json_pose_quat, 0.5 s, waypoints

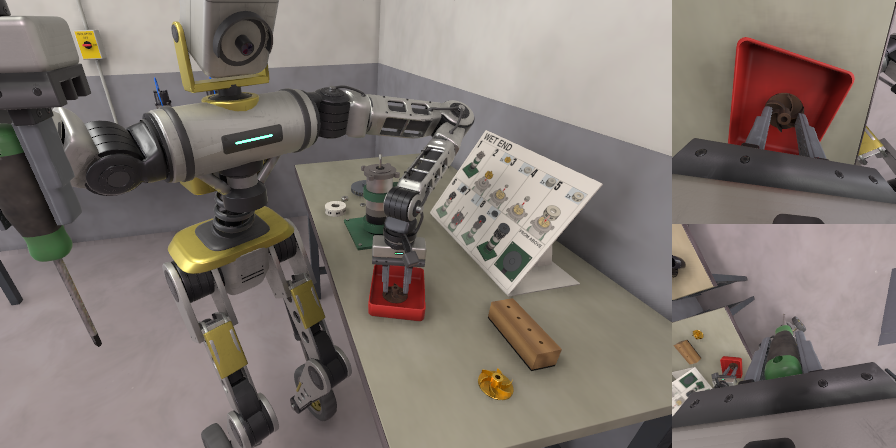R 374 -314 449, -1 0 -100, -49 -87 1, 32. L 277 221 30, 0 0 -100, -73 -69 0, 34. Base. Camera 700 -292 565, -68 55 -49, 64 77 -2
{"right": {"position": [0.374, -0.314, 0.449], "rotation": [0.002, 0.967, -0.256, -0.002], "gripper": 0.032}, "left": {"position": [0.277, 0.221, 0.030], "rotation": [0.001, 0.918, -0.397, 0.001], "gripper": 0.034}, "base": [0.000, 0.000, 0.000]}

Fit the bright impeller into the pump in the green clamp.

{"right": {"gripper": 0.023}, "left": {"position": [0.278, 0.220, 0.056], "rotation": [0.002, 0.918, -0.397, 0.002]}}
